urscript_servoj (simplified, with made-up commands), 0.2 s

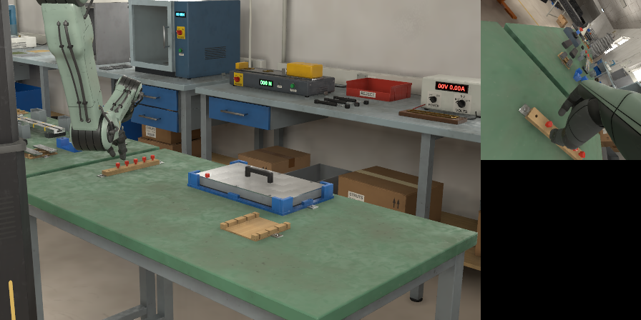R joints -49 16 90 22 -74 -57, 413 494 65, 23 4 -97, -20 98 -1, 19, tips 20 30 149, 20 83 150, 8 52 90, -13 48 80. Torso joints 751. Base. Camera -479 -1552 624, 54 80 -26, 83 -56 0
servoj([-0.8526, 0.2840, 1.5659, 0.3831, -1.2869, -0.9999])
rq_move(213)
set_thumb([0.020, 0.030, 0.149])
set_index([0.020, 0.083, 0.150])
set_middle([0.008, 0.052, 0.090])
set_ring([-0.013, 0.048, 0.080])
set_torso([0.751])
set_base([0.000, 0.000, 0.0000])

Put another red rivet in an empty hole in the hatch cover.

servoj([-0.8509, 0.2776, 1.5513, 0.3866, -1.2681, -1.0098])
rq_move(226)
set_thumb([0.019, 0.034, 0.149])
set_index([0.020, 0.079, 0.150])
